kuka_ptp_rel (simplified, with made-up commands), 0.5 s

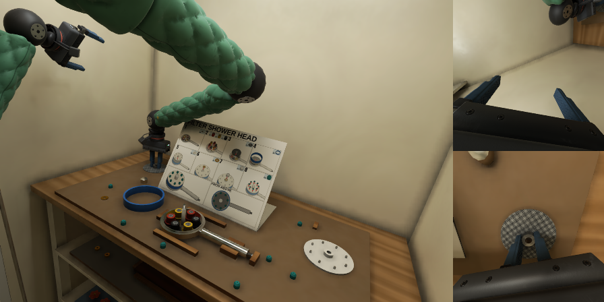R joints 69 40 -100 84 -105 65 -115, 809 -245 29, 0 0 -100, 28 96 0, 23. L joints 13 -5 -29 136 -11 -73 65, 665 -44 473, 93 -31 -22, 0 58 -82, 110. Torso joints 923. Base. Camera -244 -488 486, 95 -6 -32, -2 -99 12

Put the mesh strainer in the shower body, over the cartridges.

R: PTP_REL {A1 1.44, A2 2.83, A3 -1.51, A4 13.93, A5 -4.07, A6 2.74, A7 11.57}
R: GRIP(19.6)
L: PTP_REL {A1 -0.09, A2 0.05, A3 0.01, A4 0.05, A5 0.01, A6 0.08, A7 0.01}
